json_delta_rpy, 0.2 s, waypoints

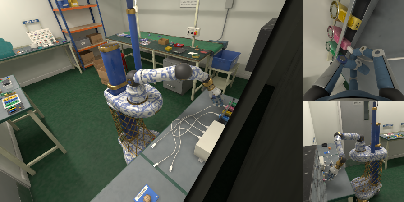R 552 405 53, 68 5 -73, -73 11 -68, 13, tips 0 28 102, 8 2 137, -7 4 136. Base. Camera 724 -496 759, -56 54 -63, 73 68 -7

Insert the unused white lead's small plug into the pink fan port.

{"arm": {"position": {"x": -2.1, "y": -1.0, "z": -0.7}, "rotation": {"roll": -0.1, "pitch": -0.1, "yaw": 0.1}, "grip": 0.00, "thumb": {"thumb_x": 0.0, "thumb_y": -0.2, "thumb_z": 0.2}, "index": {"index_x": -7.4, "index_y": -0.2, "index_z": -3.7}, "middle": {"middle_x": 10.6, "middle_y": -3.4, "middle_z": -6.7}}, "base": {"forward": -0.3, "left": 0.0, "turn_left": 0.0}}
